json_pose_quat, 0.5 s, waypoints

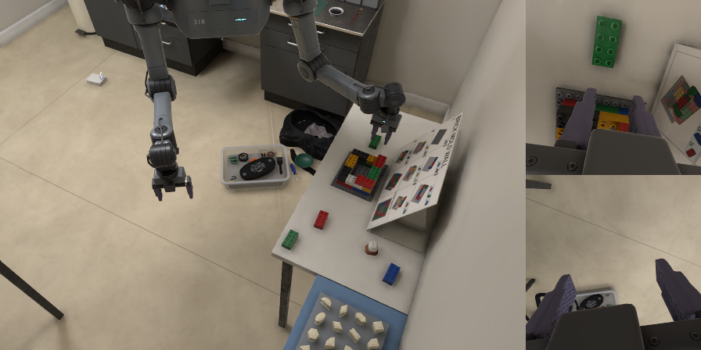R 468 -206 77, 0 0 -100, 0 -100 0, 94. L 286 558 89, 0 0 -100, 56 83 0, 40. Base. Camera 1285 37 1193, -62 5 -79, 9 100 -1
{"right": {"position": [0.468, -0.206, 0.077], "rotation": [0.000, -1.000, 0.000, 0.001], "gripper": 0.094}, "left": {"position": [0.286, 0.558, 0.089], "rotation": [0.001, 0.293, 0.956, 0.000], "gripper": 0.040}, "base": [0.000, 0.000, 0.000]}

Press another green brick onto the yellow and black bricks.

{"right": {"position": [0.469, -0.206, 0.077], "rotation": [0.000, -1.000, 0.000, 0.000]}, "left": {"position": [0.231, 0.568, 0.069], "rotation": [0.002, 0.296, 0.955, 0.001]}}
